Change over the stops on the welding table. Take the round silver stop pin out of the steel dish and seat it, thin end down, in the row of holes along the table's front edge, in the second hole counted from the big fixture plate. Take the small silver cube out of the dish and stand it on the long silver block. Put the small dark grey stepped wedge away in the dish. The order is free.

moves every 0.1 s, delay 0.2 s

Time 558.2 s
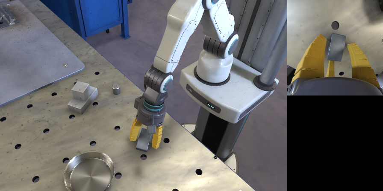C547 R503683371485597484404482480067e540571412

hold
hold
hold
hold
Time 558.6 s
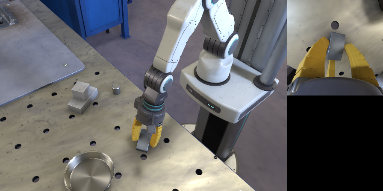C547 R503683371485597484404482481048e540571412

hold
hold
hold
hold
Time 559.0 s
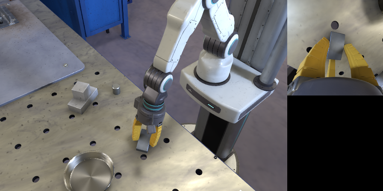C547 R503682371485598484404482481046e540571412

hold
R497487499
R494472496
R484464488499501501500
